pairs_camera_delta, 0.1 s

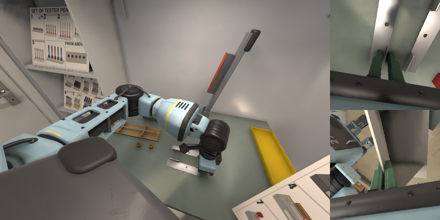R 397 203 70, -47 78 42, 82 21 53, 3. L 148 235 453, 1 78 63, 29 -60 74, 15. Base. Head 37 39. Camera 483, 0 -78 -63

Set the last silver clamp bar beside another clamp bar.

R: position x=+0 y=-1 z=-1 rotation rx=-0.1 ry=-0.2 rz=+0.2 grip=-2 | L: position x=+0 y=-6 z=-5 rotation rx=+0.0 ry=+0.0 rz=+0.1 | base forward=+0 left=+0 turn_left=+0.0 | head pan=-0.1 tilt=+0.0
